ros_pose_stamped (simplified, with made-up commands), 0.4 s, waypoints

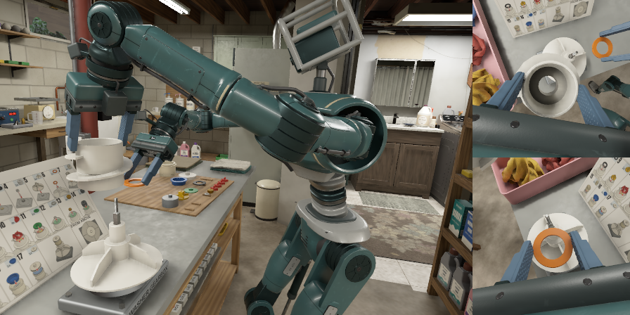R 545 97 276, 44 55 -71, 78 -62 1, 57. L 586 278 401, 24 -35 -91, -82 -57 0, 79. Base. Camera 447 860 507, -19 -95 -22, -98 19 5
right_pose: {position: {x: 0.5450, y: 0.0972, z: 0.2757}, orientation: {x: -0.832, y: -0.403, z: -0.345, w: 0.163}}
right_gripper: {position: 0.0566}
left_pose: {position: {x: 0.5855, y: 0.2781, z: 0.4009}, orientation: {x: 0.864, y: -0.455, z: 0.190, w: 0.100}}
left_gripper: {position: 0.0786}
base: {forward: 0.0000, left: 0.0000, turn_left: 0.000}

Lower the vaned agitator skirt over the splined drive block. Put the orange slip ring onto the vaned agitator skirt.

right_pose: {position: {x: 0.5823, y: 0.1499, z: 0.2662}, orientation: {x: -0.832, y: -0.403, z: -0.345, w: 0.163}}
right_gripper: {position: 0.0467}
left_pose: {position: {x: 0.5851, y: 0.2790, z: 0.4016}, orientation: {x: 0.864, y: -0.454, z: 0.191, w: 0.100}}
left_gripper: {position: 0.0692}
